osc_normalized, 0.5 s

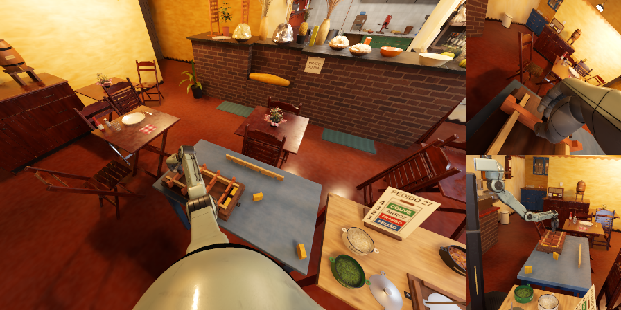R 767 269 96, 4 1 -100, 60 80 3, 23, tips 19 36 148, 30 77 150, 9 77 150, -14 49 78. Base. Head -7 46. Camera 110 -9 887, 69 -8 -72, -12 -99 0

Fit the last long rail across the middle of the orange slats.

[0.039, -0.543, 0.140, 0.059, 0.075, -0.425, 0.61, 0.000, 0.000, 0.000, 0.000, 0.000, 0.000, 0.000, 0.000, 0.000, 0.000, 0.000, 0.000, 0.000, 0.000, 0.000, 0.000, 0.000]
